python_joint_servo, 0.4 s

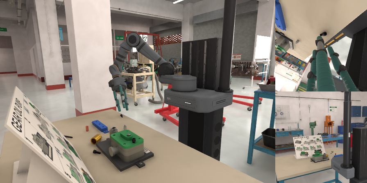R joints 96 -47 39 113 21 70 -81, 334 -232 853, 20 63 -75, -23 -71 -66, 39. Torso joints 686. Base. Camera 816 610 1139, -56 -80 -19, -81 58 -3
arm.servo_j([1.668, -0.821, 0.683, 1.968, 0.372, 1.228, -1.415])
arm.gripper.move(0.039)
torso.move(0.686)
base.move(0.000, 0.000, 0.000)

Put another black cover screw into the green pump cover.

arm.servo_j([1.666, -0.823, 0.684, 1.971, 0.377, 1.212, -1.410])
